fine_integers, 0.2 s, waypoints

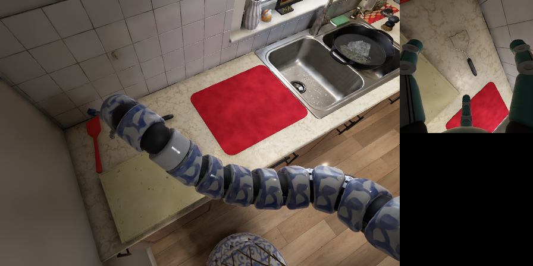R 840 220 237, 50 0 -87, 43 -87 25, 142, tips 0 -82 147, 71 41 147, -71 41 147. Camera 335 182 916, 41 -23 -88, -49 -87 0
84001,21974,23679,28130,7552,7497,14210,0,-8186,14666,7075,4080,14672,-7074,4081,14672

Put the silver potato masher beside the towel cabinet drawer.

83983,21936,20991,28131,7560,7495,14210,0,-8180,14669,7071,4074,14675,-7071,4075,14675
